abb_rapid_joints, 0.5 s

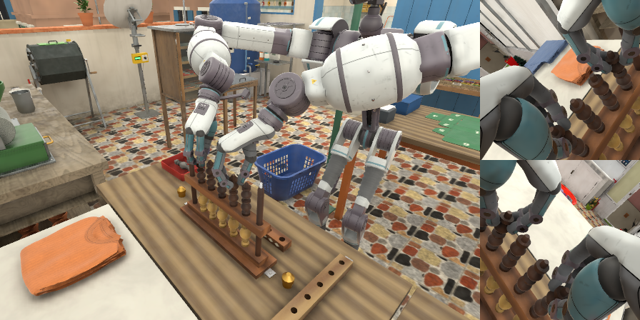R joints 130 52 -109 109 60 -50 50, 791 -178 225, 11 -4 -99, 93 35 9, 11, tips 22 41 153, 34 72 155, 9 73 154. L joints 136 29 -117 101 64 -42 56, 804 -27 224, 11 2 -99, -85 53 -8, 10, tips 22 -43 153, 34 -74 154, 8 -75 154. Torso joints 437. Base. Camera 1247 396 623, -65 -59 -49, -67 74 0
T_ROB_R: MoveAbsJ [130.3,51.7,-109.4,109.0,59.6,-49.6,49.8], vmax, fine, tool0;
T_ROB_R: g_MoveTo 10.6;
T_ROB_R: Set_thumb [21.6,41.4,152.9];
T_ROB_R: Set_index [34.4,72.0,154.5];
T_ROB_R: Set_middle [9.2,72.8,154.1];
T_ROB_L: MoveAbsJ [136.0,28.7,-117.4,100.9,64.1,-42.0,56.1], vmax, fine, tool0;
T_ROB_L: g_MoveTo 10.4;
T_ROB_L: Set_thumb [21.8,-43.4,152.7];
T_ROB_L: Set_index [33.6,-73.7,154.1];
T_ROB_L: Set_middle [8.3,-74.7,154.0];
Set_torso [436.7];
Set_base [0.0,0.0,0.0];

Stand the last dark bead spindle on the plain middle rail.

T_ROB_R: MoveAbsJ [130.4,51.7,-109.3,109.0,59.7,-49.7,49.7], vmax, fine, tool0;
T_ROB_R: g_MoveTo 13.2;
T_ROB_R: Set_thumb [21.6,40.4,152.9];
T_ROB_R: Set_index [34.4,73.2,154.6];
T_ROB_R: Set_middle [9.3,73.9,154.2];
T_ROB_L: g_MoveTo 13.0;
T_ROB_L: Set_thumb [21.8,-42.3,152.7];
T_ROB_L: Set_index [33.5,-74.9,154.1];
T_ROB_L: Set_middle [8.3,-75.8,154.1];
Set_base [-0.1,0.0,0.0];
